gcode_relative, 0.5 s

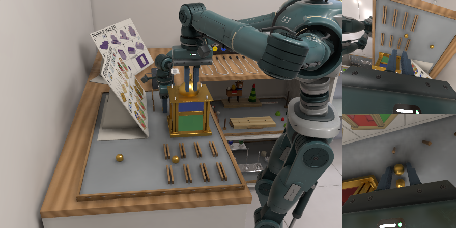R 563 -16 26, 0 0 -100, 35 -94 0, 36. L 380 326 286, 0 0 -100, 94 34 0, 13. Base. Camera 206 1215 665, 23 -86 -46, -97 -25 -1

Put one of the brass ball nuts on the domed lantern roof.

T1 G91 G1 X-0.1 Y0.0 Z0.1 A0.0 B0.0 C0.0 S19.2
